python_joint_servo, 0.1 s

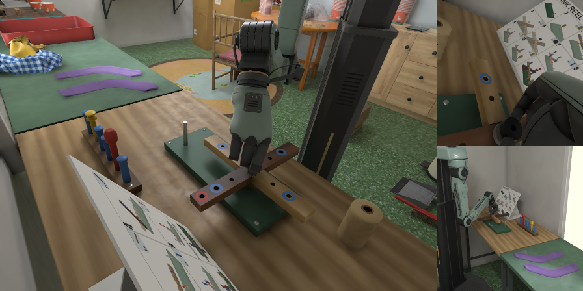R joints -83 -3 125 10 -87 -18, 78 437 90, 3 -1 -100, -23 97 -2, 13, tips 22 34 129, 23 78 131, 8 53 83, -14 51 74. Torso joints 667. Base. Camera 23 869 448, 23 -77 -59, -94 -32 5
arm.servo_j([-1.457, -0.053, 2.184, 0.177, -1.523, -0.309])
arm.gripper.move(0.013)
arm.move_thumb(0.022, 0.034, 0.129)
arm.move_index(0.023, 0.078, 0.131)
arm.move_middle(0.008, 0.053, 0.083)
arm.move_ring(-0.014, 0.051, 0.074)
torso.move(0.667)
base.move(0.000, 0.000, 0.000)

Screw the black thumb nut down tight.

arm.servo_j([-1.461, -0.053, 2.184, 0.173, -1.522, -0.306])
arm.gripper.move(0.016)
arm.move_thumb(0.022, 0.031, 0.128)
arm.move_index(0.023, 0.082, 0.130)
arm.move_middle(0.008, 0.053, 0.084)
arm.move_ring(-0.014, 0.051, 0.073)
